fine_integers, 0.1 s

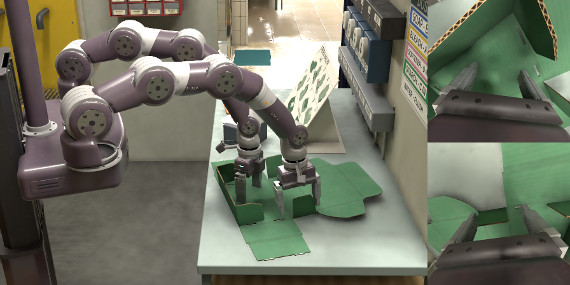R 592 -132 48, 11 -1 -99, -99 3 -11, 94. L 501 32 15, 0 0 -100, 72 70 0, 90. Base. Camera 47 -1373 909, 22 87 -44, 97 -26 -3
59228,-13219,4775,-21325,22020,-1224,9400,50135,3164,1478,-12246,-28902,-9,8955,0,0,0

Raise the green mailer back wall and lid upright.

57989,-13191,5838,-21420,22070,-1082,9400,49966,3158,453,-12243,-28857,60,8970,20,9,1
